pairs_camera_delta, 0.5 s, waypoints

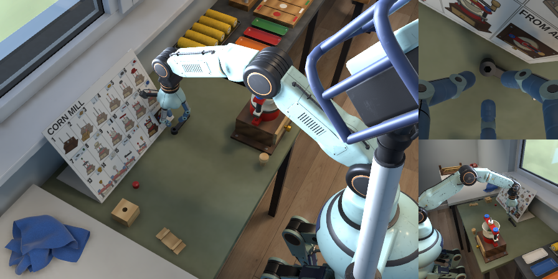R -126 -73 1485, -1 62 78, 51 -67 54, 34, tips 0 -25 146, 21 12 146, -22 13 147. Base. Camera 1190, 0 -62 -78

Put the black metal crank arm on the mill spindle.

position x=+1 y=+35 z=+44 rotation rx=+0.0 ry=+0.0 rz=+0.0 grip=+1 thumb thumb_x=+0 thumb_y=-1 thumb_z=+1 index index_x=+0 index_y=+0 index_z=+0 middle middle_x=+0 middle_y=+0 middle_z=+0
